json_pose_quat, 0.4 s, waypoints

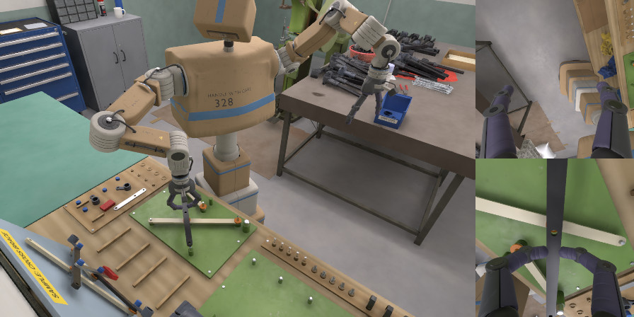R 259 -315 60, -1 0 -100, -28 -96 0, 14, tips 0 -17 130, 0 13 131. L 446 308 390, 0 0 -100, 0 -100 0, 126, tips 0 75 146, 0 -74 147. Base. Camera 1015 -544 900, -68 41 -61, 50 87 3
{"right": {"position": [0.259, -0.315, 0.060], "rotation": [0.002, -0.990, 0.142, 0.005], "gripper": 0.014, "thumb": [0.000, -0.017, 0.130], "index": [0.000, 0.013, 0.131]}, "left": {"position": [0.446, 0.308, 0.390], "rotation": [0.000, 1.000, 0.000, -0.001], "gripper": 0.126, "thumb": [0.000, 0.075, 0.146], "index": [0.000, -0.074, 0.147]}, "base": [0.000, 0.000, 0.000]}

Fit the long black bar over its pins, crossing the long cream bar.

{"right": {"position": [0.260, -0.314, 0.055], "rotation": [0.003, -0.990, 0.143, -0.001], "gripper": 0.000, "thumb": [0.000, 0.007, 0.112], "index": [0.000, -0.020, 0.100]}, "left": {"position": [0.446, 0.309, 0.390]}}
